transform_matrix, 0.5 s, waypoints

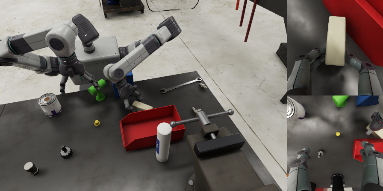R 551 -34 1151, 0 0 -100, 0 100 0, 126, tips 0 -75 146, 12 74 147, -12 74 147. L 524 209 936, 34 40 -85, 77 -64 0, 34, tips 0 26 144, 12 -25 146, -12 -26 146. Camera 1171 127 1674, -69 13 -71, 22 97 -3
right matrix: -1.000 0.000 -0.002 0.551 0.000 1.000 -0.002 -0.034 0.002 -0.002 -1.000 1.151; gripper: 0.126; thumb: 0.000 -0.075 0.146; index: 0.012 0.074 0.147; middle: -0.012 0.074 0.147
left matrix: 0.539 0.770 0.340 0.524 0.655 -0.638 0.405 0.209 0.529 0.005 -0.849 0.936; gripper: 0.034; thumb: 0.000 0.026 0.144; index: 0.012 -0.025 0.146; middle: -0.012 -0.026 0.146

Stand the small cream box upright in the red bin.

right matrix: -1.000 0.000 -0.001 0.551 0.000 1.000 -0.003 -0.033 0.001 -0.003 -1.000 1.151
left matrix: 0.556 0.776 0.297 0.521 0.687 -0.631 0.361 0.208 0.467 0.003 -0.884 0.946; gripper: 0.019; thumb: 0.000 0.007 0.137; index: 0.012 -0.009 0.141; middle: -0.012 -0.010 0.141
